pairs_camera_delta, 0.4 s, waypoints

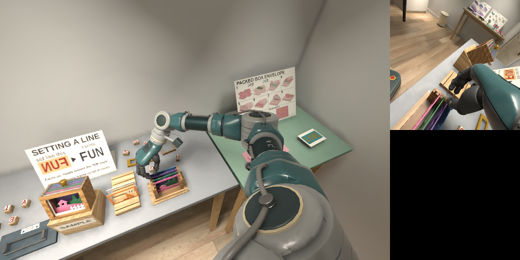R -172 171 709, 2 81 58, -80 36 -47, 13, tips 15 33 125, 24 61 125, 7 60 125, -10 41 66, -22 39 59. Base. Camera 776, 0 -70 -72

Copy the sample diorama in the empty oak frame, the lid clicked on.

position x=-20 y=+3 z=+4 rotation rx=-2.6 ry=+20.8 rz=+21.2 grip=+1 thumb thumb_x=+1 thumb_y=+0 thumb_z=-1 index index_x=+0 index_y=-1 index_z=+0 ring ring_x=+0 ring_y=+0 ring_z=+0 little little_x=+0 little_y=+0 little_z=+0 | base forward=+0 left=+0 turn_left=+0.0
